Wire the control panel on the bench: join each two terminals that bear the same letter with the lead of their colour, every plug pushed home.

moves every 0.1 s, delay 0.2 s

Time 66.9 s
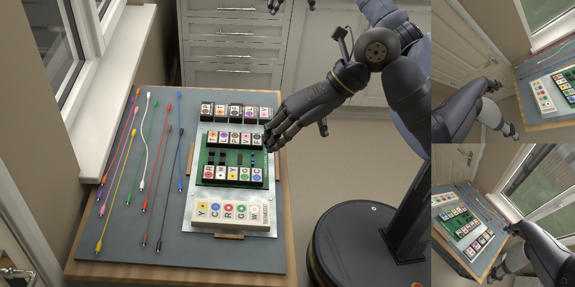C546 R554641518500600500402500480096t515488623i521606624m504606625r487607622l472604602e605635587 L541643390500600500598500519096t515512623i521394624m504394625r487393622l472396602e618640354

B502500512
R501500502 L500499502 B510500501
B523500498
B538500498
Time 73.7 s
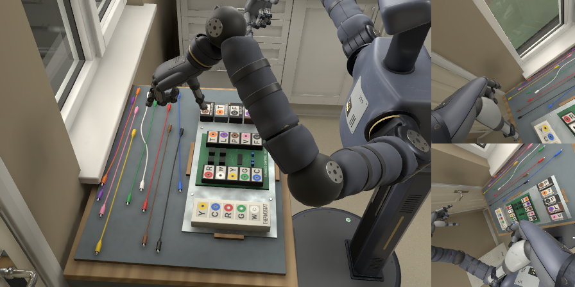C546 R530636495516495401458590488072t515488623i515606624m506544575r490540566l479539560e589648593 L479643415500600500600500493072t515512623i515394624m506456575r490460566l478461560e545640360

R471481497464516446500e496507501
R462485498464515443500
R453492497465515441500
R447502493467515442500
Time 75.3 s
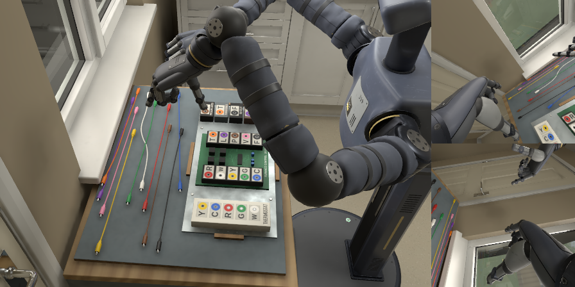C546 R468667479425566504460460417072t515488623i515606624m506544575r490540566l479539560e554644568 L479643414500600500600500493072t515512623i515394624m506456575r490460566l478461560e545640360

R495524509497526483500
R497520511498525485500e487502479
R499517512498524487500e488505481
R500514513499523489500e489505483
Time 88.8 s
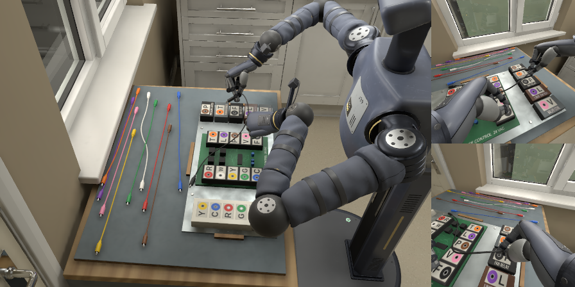C546 R517721515497584447400501507000t503545622i519538621m506545563r490543556l478542550e598682598 L534721482507585553599500488000t514460624i518449625m506456568r490459560l479459554e531692377

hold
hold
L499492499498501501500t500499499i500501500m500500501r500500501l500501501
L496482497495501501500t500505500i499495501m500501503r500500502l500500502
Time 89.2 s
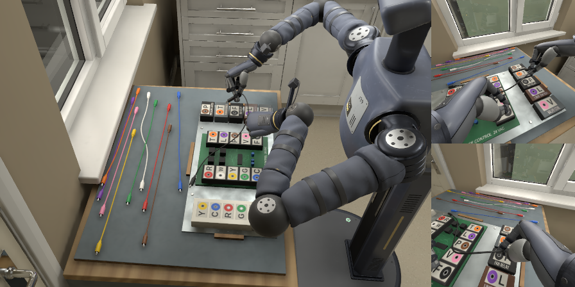C546 R517721515497584447400501507000t503545622i519538621m506545563r490543556l478542550e598682598 L534721482507585553599500488000t514460624i518448625m506456568r490459560l479459554e531692377

L493469495490502502500t500511500i499488500m500501505l500500503
L490458494487503503500t500511501i498487500m500500505r500500502l500500503
Re500499500 L487456492485504504500r500500502e492451509
L483461488483504504500r500500502
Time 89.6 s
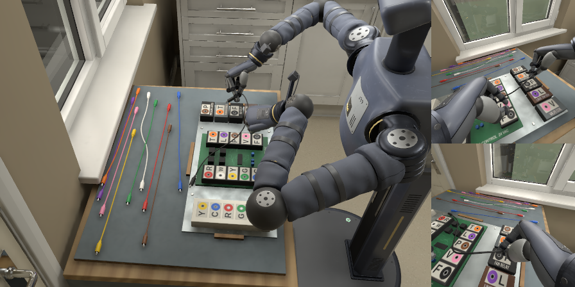C546 R517721515497584447400501507000t503545622i519538621m506545563r490543556l478542550e598682598 L532714480506589546599501486000t514464623i517444626m506457571r490459562l478460556e529685379

L476474482483504505500t501500500i499499500r500500502l500501501
L470488478483504505500r500500502
L466499474483503504500
L464504472482503505500l501500501
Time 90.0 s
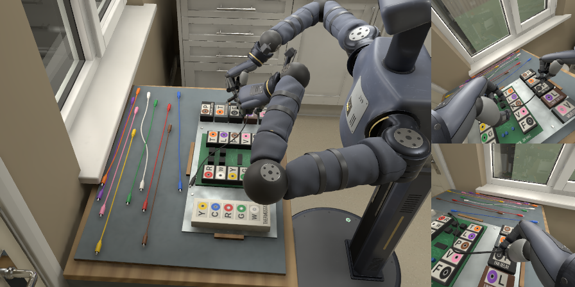C546 R517721515496584446400501507000t503545622i519538621m506545563r490543556l478542550e598681598 L524698474502597523598503480011t514472624i516435626m506456574r490459564l478460558e527667380

L463507472482504505500
L463508473483504505500
L465513474483504505500e503496495
L469520476483504505500e502496497
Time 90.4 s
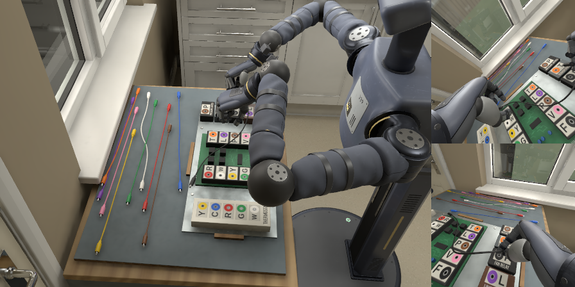C546 R517721515497584447400501507000t503545622i519538621m506545563r490543556l478542550e598681598 L509699461496600497596503474010t515471624i515435626m506456574r490459566l479461560e529663376

L472528479483504505500e500502499
L475534481483504505500
L478537483484503504500
L480535485486503504500
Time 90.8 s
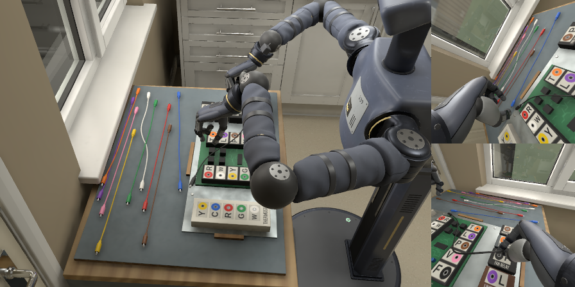C546 R517721515497584447400501507000t503545622i519538621m506545563r490543556l478542550e598682598 L494707450488595472595502467010t515471624i515435626m506456574r490459566l479461560e530662374

L485527489490503504500
L490517493493502503500
L496508497
L499502499
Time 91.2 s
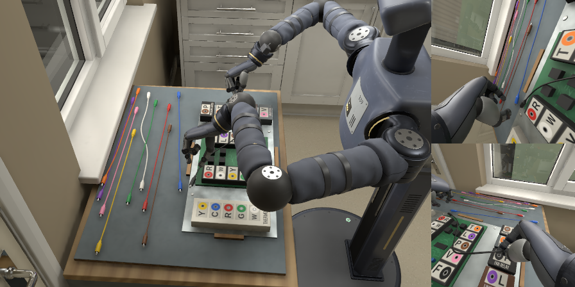C546 R517721515497584447400501507000t503545622i519538621m506545563r490543556l478542550e598682598 L485721442481586453593500463010t515471624i515435626m506456574r490459566l479461560e529667376

hold
hold
Lt500499500
hold
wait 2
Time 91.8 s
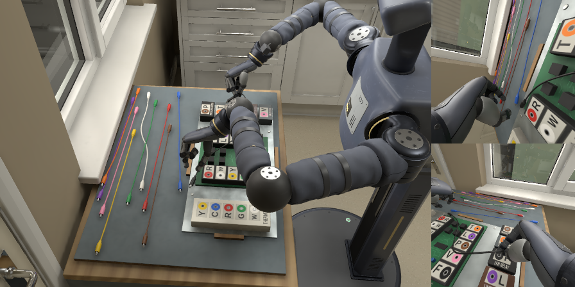C546 R517721515497584447400501507000t503545622i519538621m506545563r490543556l478542550e598682598 L484724442480585451593500462010t515470624i515435626m506456574r490459566l479461560e529668377

L499503498504500498500t500501500i500501500
L498507497508500497500t500497499i500505498l500500499
L497512495513500495500t500499500i500501500l500501500
L497515495516500493500t500496499i500504499l500500499
L496516494516499493500t501492498i502508498m500500497r500500497l500500498e511510478
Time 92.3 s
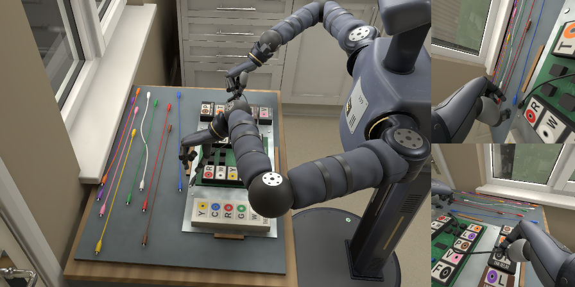C546 R517721515497584447400501507000t503545622i519538621m506545563r490543556l478542550e598682598 L484726441483589458593500462007t515469624i515438625m506456574r490459566l479461559e530670374

L497516495514499495500t501488497i502513496l501500497
L499516497509500497500t499504501i499495501m500500501r500500501l500500501
L501517498504500498500m500500502
L501514499t499508502
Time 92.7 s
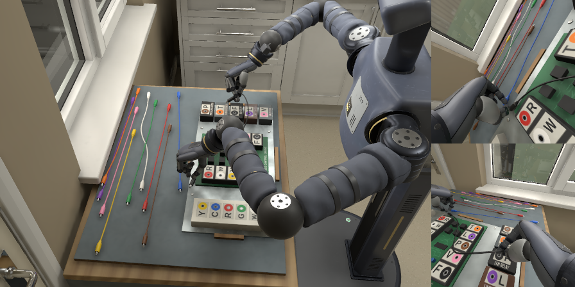C546 R517721515496584447400501507000t503545622i519538621m506545563r490543556l478542550e598681598 L483733440491597478593500463000t516460622i517447623m506456572r490459563l479461557e534674365

L500511500t500503501m500500501
L500511500
L500512499t502497501i501502501
Li501503501
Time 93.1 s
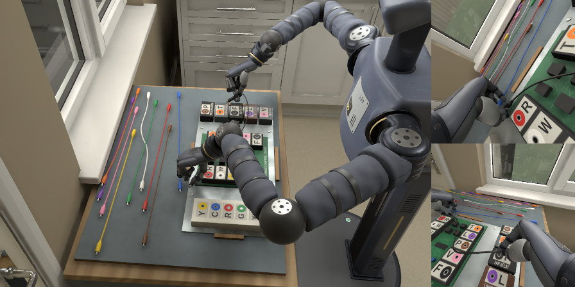C546 R517721515496584447400500507000t503545622i519538621m506545563r490543556l478542550e598681598 L483737440492598481593500463007t513468624i515436625m506456574r490459566l479461559e535678363

Lt503496501i500505500
L499513497t503495500i500507499
L499513497500500500500t503494500i500506500
Lt504494500i501505500
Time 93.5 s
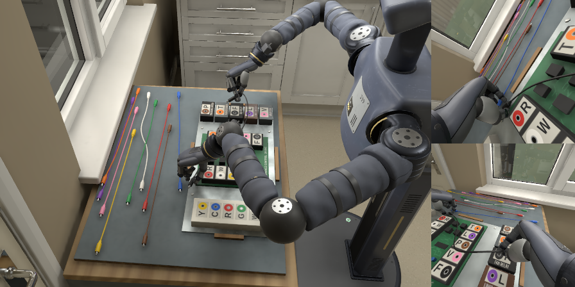C546 R517721515496584447400500507000t503545622i519538621m506545563r490543556l478542550e598681598 L483737440492598481593500463004t511467625i516440626m506456574r490459566l479461559e535678364

Lt504493500i501505500
Lt504492499i500502499
Lt504495499i500504499
Lt504490497i501509497m500500499r500500499l500500499
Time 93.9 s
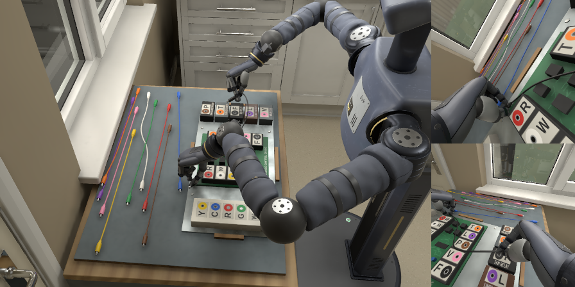C546 R517721515496584446400500507000t503545622i519538621m506545563r490543556l478542550e598681598 L483737440492598481593500463000t511466625i516445626m506456574r490459566l479461559e535678364

L498513496t505489497i502510497m500500497r500500497l500500498
L497508497i502510497l501500497
L497503497m500500497r500500497
L497498498m500500497l500499498
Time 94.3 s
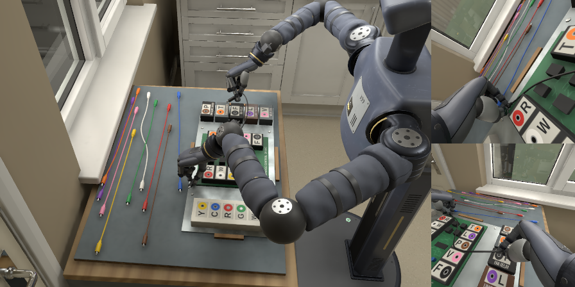C546 R517721515496584447400500507000t503545622i519538621m506545563r490543556l478542550e598681598 L483737440492598481593500463000t511464624i517447626m506456572r490459564l478461558e535678364

L499494499m500500497r499499498
L500495500
Lt502492498i501506498l500500499
Lt502491497i501508497m500500499r500500499
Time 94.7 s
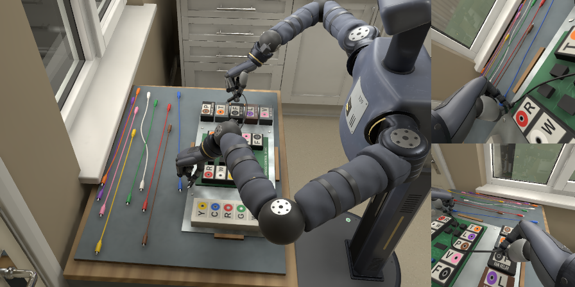C546 R517721515497584447400501507000t503545622i519538621m506545563r490543556l478542550e598682598 L482735440493598481593500463000t514461624i517450625m506456569r490459561l478460556e535677363

Lt502490497i501509496m500500498r500500498l501500498
L500499500t502489497i501511496m500500498r500499498l501499498
Lt503488496i502512495m500500497r500499498
L500500502499501497500t503490496i502510496m500500499r500500499
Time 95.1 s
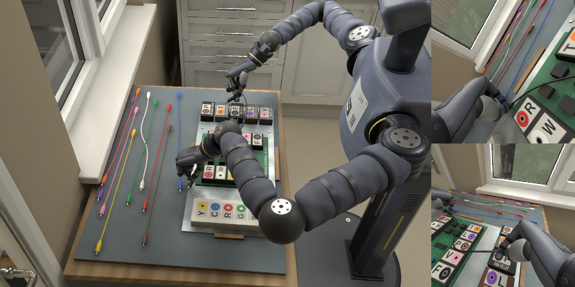C546 R517721515497584447400501507000t503545622i519538621m506545563r490543556l478542550e598681598 L482735440492598481593500463000t513460624i517450625m507456567r490459560l479460554e535677363

L500500505497502492500t502498499i500501499m500500503r500500502l500500502
L500499507495503489500t502507500i499490501m500501507r500500504l500500503
L501498508494504487500t501509500i498487500m500501507r500501504l500501504
L501499506496503490500i499490500m500500505
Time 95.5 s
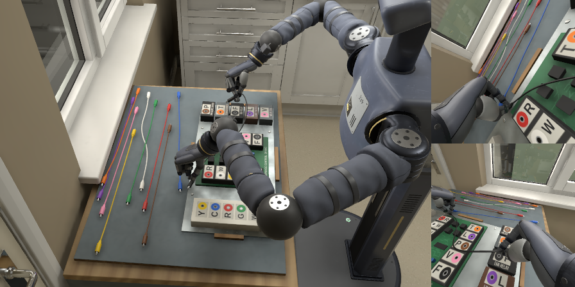C546 R517721515496584447400501507000t503545622i519538621m506545563r490543556l478542550e598681598 L482735441500597478592492461000t513460624i517449625m507456568r490458560l478459554e534676365

L501499503498502496500i499495500r500500502
L501502500r500500502l500500502e499498502
L502508499500500500500r500500502
L501511499
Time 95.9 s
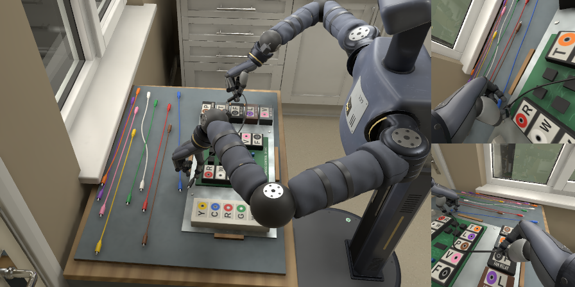C546 R517721515497584447400501507000t503545622i519538621m506545563r490543556l478542550e598681598 L483734443509596472588479458006t514468624i516438625m507457574r490459564l478460557e531675371

L501510499r500501501l501501501
L500506500
Lt501499501
L500504499
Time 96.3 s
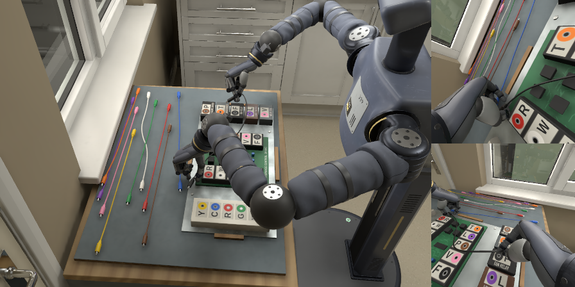C546 R517721515497584447400501507000t503545622i519538621m506545563r490543556l478542550e598681598 L484738443509596472589479458007t514469624i516438625m507457574r490460566l479461559e531676371

Lt502497500i500503500
Lt502494500i500504500
Li500504500
Li499500500
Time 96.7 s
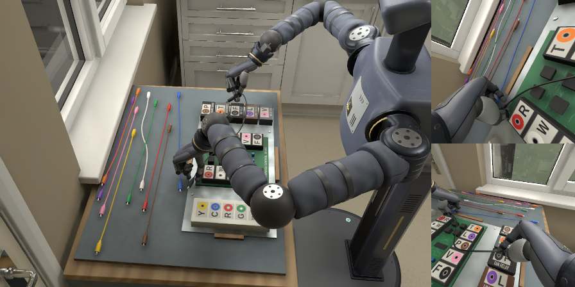C546 R517721515496584447400500507000t503545622i519538621m506545563r490543556l478542550e598681598 L484738443509596472589479458006t513469625i516439626m507457574r490460566l479461560e531676371

Lt501492499i500500499
Lt501491499
Li500501500
Lt502490499i500499500
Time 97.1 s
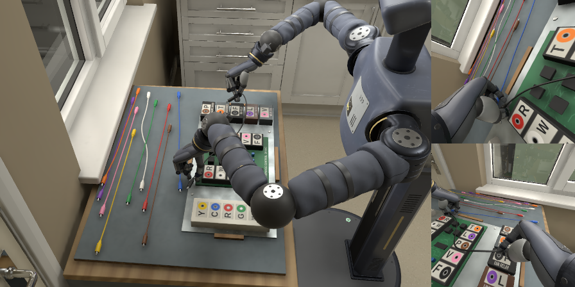C546 R517721515496584447400500507000t503545622i519538621m506545563r490543556l478542550e598681598 L484737443510596472589479459005t513468625i515439625m507457574r490460566l479461560e531676371

Lt502491497i500503499
Lt503485495i502509497m500500498r500499498l500500498
Lt503480493i502514496m500500497r500500497
Lt504482494m500500497r500500497l501500497
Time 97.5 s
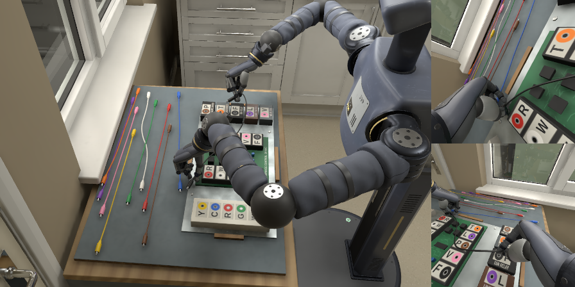C546 R517721515496584447400500507000t503545622i519538621m506545563r490543556l478542550e598681598 L484737443510596472589479459000t513464625i516442625m507457574r490460566l479461560e531676371

Lm500500497r500500497
L499501499m500500497r500500497l501499497
L498497499m500500497r500500497
L498493500m500500497r500500497l500500498
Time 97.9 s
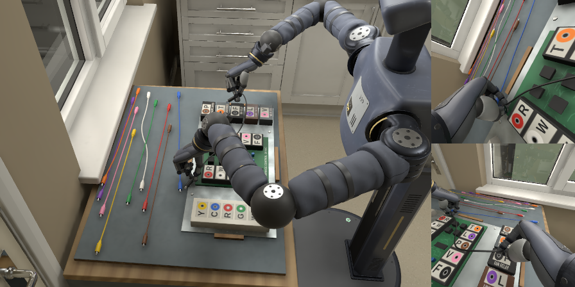C546 R517721515496584447400500507000t503545622i519538621m506545563r490543556l478542550e598681598 L484737443510596472589479459000t512461624i516445624m507456570r490460562l479461556e531676371

L499490501t504489497i501506498m500500497r500499497l500500498
L500493501t503492498i500502499m500500497l500500498
Ll500499499
Li501504499m500499499r499498499
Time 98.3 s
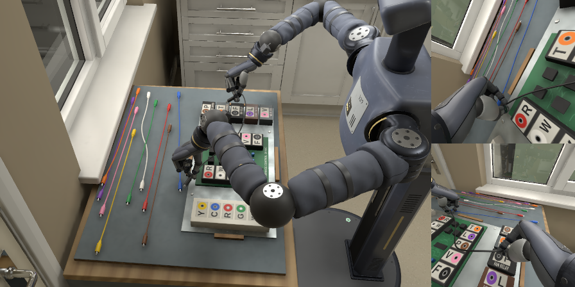C546 R517721515497584447400501507000t503545622i519538621m506545563r490543556l478542550e598681598 L483735443509596472589479458000t513460624i516444625m507456566r490459558l479460553e531675371

Lr499499500l500499500
hold
hold
hold
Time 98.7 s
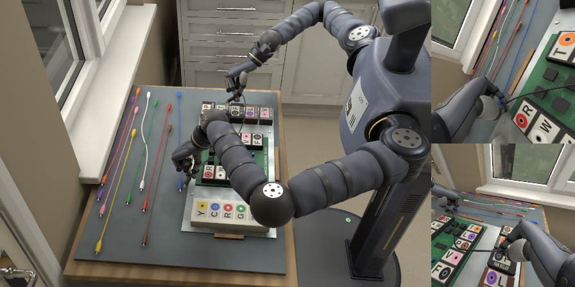C546 R517721515497584447400501507000t503545622i519538621m506545563r490543556l478542550e598681598 L483735443509596472589479458000t513459624i516442625m507455565r490458557l478459552e531674371

hold
hold
R498500501501502500500 L500499501500499500500
R496499502502506500500 L499497501500498501500
R492498503503510500500 L497494500500497501500
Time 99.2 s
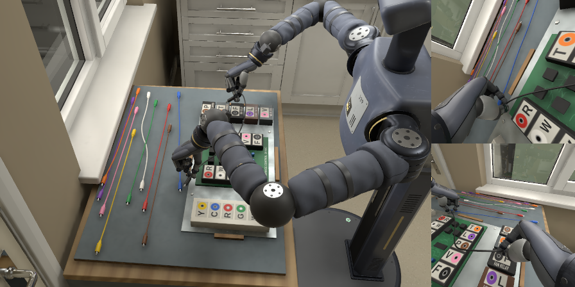C546 R517721515496585447400501508000t503545622i519538621m506545563r490543556l478542550e598681598 L483735443509596472589479459000t513459624i516442625m507455565r490458558l478459553e531674371

R489497505503514500500 L495492500500497502500
R486497505504517500500 L494492500500496502500
R484498506505518500500 L495492499500495502500
R482499507505518500500t513513497i501496498 L494494498499495503500e498493502
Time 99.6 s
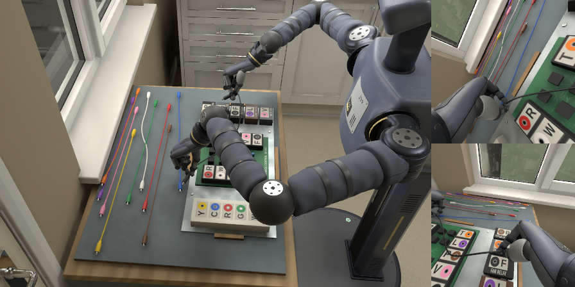C546 R512720517488587452403500525000t503545622i519539621m506545563r490543556l478542550e595683597 L481732443508596473591481463000t513459624i516442625m507455565r490458558l478459553e530673372

R480501508505518500500 L493496496499495503500
R478503509505518499500t513512497i501497498 L492498495500495503500
R476504509505518499500 L492500493500495502500
R476504509506517500500t513513496i501496498 L492500492500495502500
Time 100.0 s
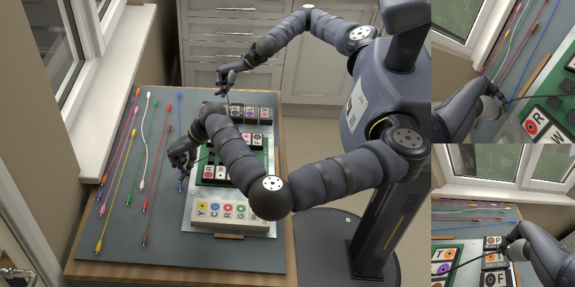C546 R504720521476590463413498550000t503545623i519539621m506545563r490543556l478542550e584688593 L478729442507596473594485470000t513459624i516442625m507455565r490458558l478459553e530671373

R476503509506517500500 L491500493500495503500
R476503509505518500500 L492500493499495503500
R476504509505518500500 L492500493499495503500
R476505509505518500500t511511497i501498499e473503478 L492500493500495503500
